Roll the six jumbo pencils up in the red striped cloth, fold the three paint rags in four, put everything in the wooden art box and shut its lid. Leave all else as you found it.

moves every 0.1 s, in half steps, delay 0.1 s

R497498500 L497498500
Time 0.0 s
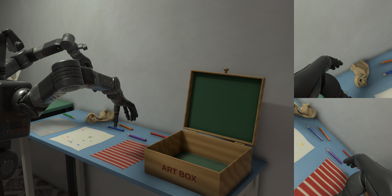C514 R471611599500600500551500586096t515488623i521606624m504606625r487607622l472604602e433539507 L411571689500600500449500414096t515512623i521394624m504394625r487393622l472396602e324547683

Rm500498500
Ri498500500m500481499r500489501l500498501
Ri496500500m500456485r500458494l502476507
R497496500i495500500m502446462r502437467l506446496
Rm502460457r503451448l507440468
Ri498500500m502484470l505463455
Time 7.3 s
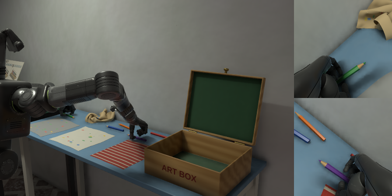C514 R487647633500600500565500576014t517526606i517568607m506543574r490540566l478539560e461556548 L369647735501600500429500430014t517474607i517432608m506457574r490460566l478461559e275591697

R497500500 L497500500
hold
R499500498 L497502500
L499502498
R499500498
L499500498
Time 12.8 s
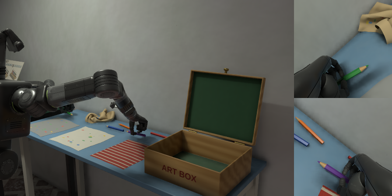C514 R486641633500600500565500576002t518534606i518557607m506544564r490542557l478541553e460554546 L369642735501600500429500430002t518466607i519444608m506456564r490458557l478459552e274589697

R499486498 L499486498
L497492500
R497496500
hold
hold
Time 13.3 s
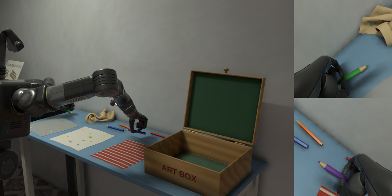C514 R486639633500600500565500576002t518534606i518557607m506544564r490542557l478541553e459553545 L369639735501600500429500430002t518466607i519444608m506456564r490458557l478459552e274587697

hold
R496488488
R493480475
R490472457
R485474445
R484482444
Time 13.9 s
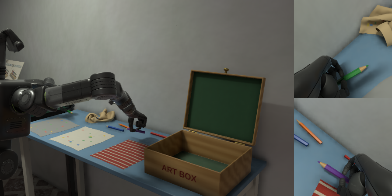C514 R485635627500600501565499576002t518534606i518557607m506544564r490542557l478541553e458555538 L369639735501600500429500430002t518466607i519444608m506456564r490458557l478459552e274587697

R485492448e482544435
R486498453e480498458
R485498445e472440474
R481498434e463416475
R481496426
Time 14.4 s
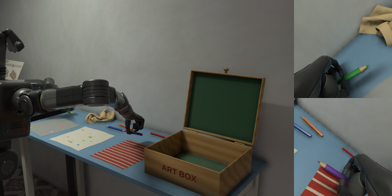C514 R482634612501600501564499576002t518534606i518557607m506544564r490542557l478541553e451553522 L369639735501600500429500430002t518466607i519444608m506456564r490458557l478459552e274588697

R482498425498498501500
R483498427
R482500428
R482506435
R483516442
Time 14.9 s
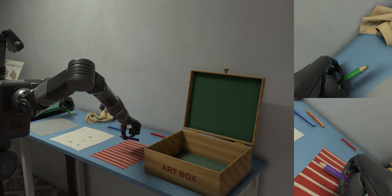C514 R478634596500600500564500577002t518534606i518557608m506544564r490542557l478541553e442540517 L369639735501600500429500430002t518466607i519444608m506456564r490458557l478459552e274588697

R488528459
R493538475
R497536487
R497528492
R496512495
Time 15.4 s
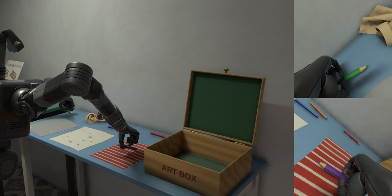C514 R477642588500600500564500577002t518534606i518557608m506544564r490542557l478541553e440543512 L369639735500600500429500430002t518466607i519444608m506456564r490458557l478459552e274588697

Rt501503499i501496498
hold
hold
R497500500
R497504500
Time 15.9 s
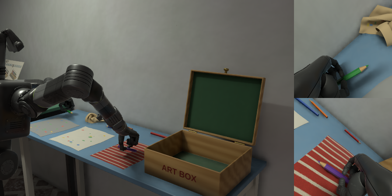C514 R477643588500600500564500577002t518534606i519557607m506544565r490542557l478541553e441545512 L369639735500600500429500430002t518466607i519444608m506456564r490458557l478459552e274588697

R497510500500498500500
R499512498
R499512498
R497508500
R497506500
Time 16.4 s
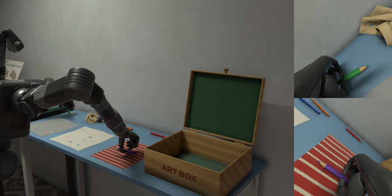C514 R477646588500600500563500578002t518534606i519557607m506544565r490542557l478541553e442548511 L369639735500600500429500430002t518466607i519444608m506456564r490458557l478459552e274588697

R497504500i500497499
Rt500501500i500499500
Rt500499500i500501500
Rt500498500
Rt500497500i500502499
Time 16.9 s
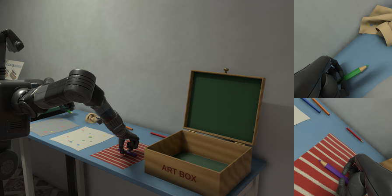C514 R476647588500600500563500578003t518533606i519557608m506544565r490542557l478541553e442549511 L369639735500600500429500430002t518466607i519444608m506456564r490458557l478459552e274588697

Rt500497500i500503500
Rt499494500i499508500m500499504r500499502l500499502
Rt499496500m500500506r501497504l500499504
Rt499498500i499505500m500500506r500499506l500500503
Rm500500505r500500505l500500503
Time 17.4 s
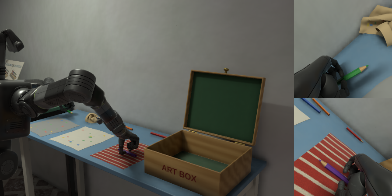C514 R477647588500600500563500578013t518527606i518566607m506544570r490540562l478540556e442549511 L369639735500600500429500430002t518466607i519444608m506456564r490458557l478459552e274588697

hold
Rm500500502r500500502
Rr500500502l501500501
Rm500500501
hold
Rl500499501
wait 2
R500480500l501500501
R500462500t500499500i500501500
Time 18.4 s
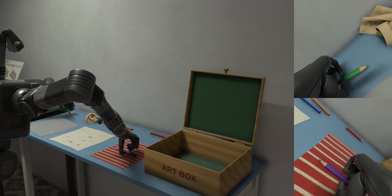C514 R477647588500600500563500578013t517527606i517566608m506544574r490540566l478539559e442549511 L369639735500600500429500430002t518466607i519444608m506456564r490458557l478459552e274588697

R504446505
R509442515
R523452536
R535470551
R545484561500502500500
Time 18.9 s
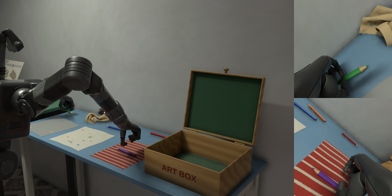C514 R480636592500600500563500578015t517526606i517567608m506544574r490540566l479539560e442538519 L369639735501600500429500430002t518466607i519444608m506456564r490458557l478459552e274588697

R549490563
R549492566502502499500
R550490567500502497500
R549490566
R549490566502504499500
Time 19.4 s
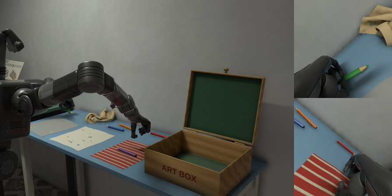C514 R491634608500600499564501577015t517526606i517567608m506544574r490540566l479539560e450545526 L369639735500600500429500430002t518466607i519444608m506456564r490458557l478459552e274588697

R550490565e533530553
R550490565
R548488569
R547490570502502499500
R547492567
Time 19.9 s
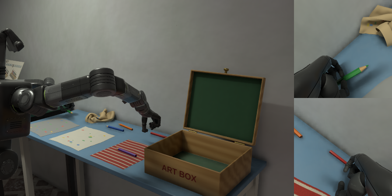C514 R505633626500600499566501575015t517526606i517567608m506544574r490540566l479539560e459551546 L369639735500600500429500430002t518466607i519444608m506456564r490458557l478459552e274587697

R545498564503502498500
R539512553
R529526541
R519530528
R512522519
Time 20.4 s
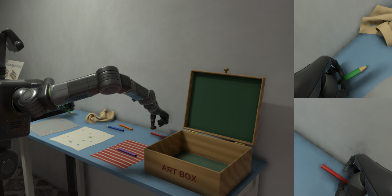C514 R515636638500600500567500575015t517526606i517567608m506544574r490540566l479539560e461554559 L369639735500600500429500430002t518466607i519444608m506456564r490458557l478459552e274587697

R505510509
hold
R497496500
hold
hold
R499502498
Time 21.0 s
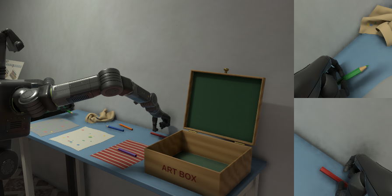C514 R516639641500600500567499575015t517526606i517567608m506544574r490540566l479539560e462556563 L369639735501600500429500430002t518466607i519444608m506456564r490458557l478459552e274587697

R500510500
R502520499
R502526499497502500500
R503526498
R502522499
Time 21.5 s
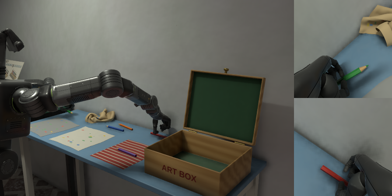C514 R517643641500600500567500574015t517526606i517567608m506544574r490540566l479539560e462558565 L369639735500600500429500430002t518466607i519444608m506456564r490458557l478459552e274587697

R500514497
R499508498
R499502498
R497500500
hold
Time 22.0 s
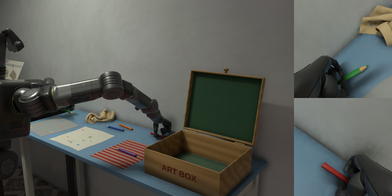C514 R518648641500600499567500574015t517526606i517567608m506544574r490540566l479539560e462560566 L369639735500600500429500430002t518466607i519444608m506456564r490458557l478459552e274587697

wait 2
R497498500
R497500500
hold
R497500500
Lt501497499
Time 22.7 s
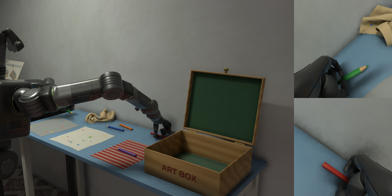C514 R518648641500600499567500574015t517526606i517567608m506544574r490540566l479539560e462561567 L369639735500600500429500430002t518466607i519444608m506456564r490458557l478459552e274587697

R497500500
hold
hold
hold
Rt500505500i500495500
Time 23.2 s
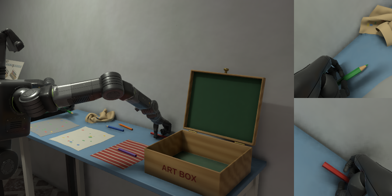C514 R518649641500600499567500574015t517526606i517567607m506544574r490540566l479539560e463561567 L369639735500600500429500430002t519467607i519444608m506456564r490458557l478459552e274587697

hold
Ri500495500
Rt500502500i500495500
hold
Rt500502500i500495500
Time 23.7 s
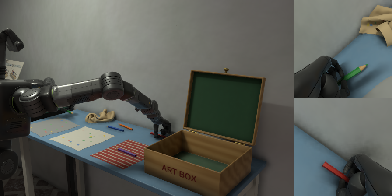C514 R518649641500600499567500574007t517531606i518561607m506544574r490540566l479539560e463561567 L369639735500600500429500430002t519467607i519444608m506456564r490458557l478459552e274587697

Rt500503500i500495500
Rt500502500i500500501
R499500498t500501499i500499499r500500499l500500499
Rt501502498i501497498m500500497r500500497l500500497
hold
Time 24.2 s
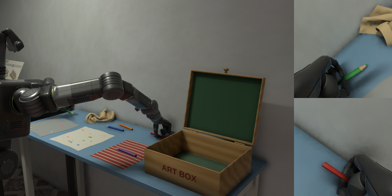C514 R518649641500600499567500574004t517533607i518558608m506544574r490540566l479539559e463561567 L369639735501600500429500430002t519467607i519444608m506456564r490458557l478459552e274587697

R496498498t501503499i501496499m500500497r500500497l501500497
R496498498t500503499m500500497r500500497
Rm500500497l500500498
R497500500i500496498m500500497r500500497l500500498
hold
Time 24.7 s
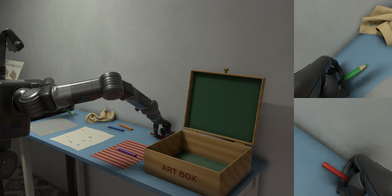C514 R518649641500600499567500574003t518533606i519558608m507544569r490540561l479540555e463561567 L369639735501600500429500430002t519467607i519444608m506456564r490458557l478459552e274587697

Rm500500497r500501498l500501498
hold
hold
Rm500501499r500501499l500501499
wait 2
R499490498
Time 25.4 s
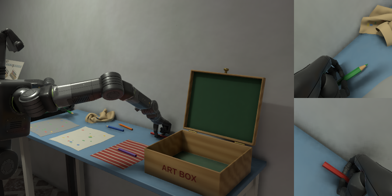C514 R518649641500600499567500574003t518534606i518558607m507545565r490542558l478541552e463561567 L369639735501600500429500430002t519467607i519444608m506456564r490458557l478459552e274587697

R499482498
R497476500
R496474498
R495468496
R492460493
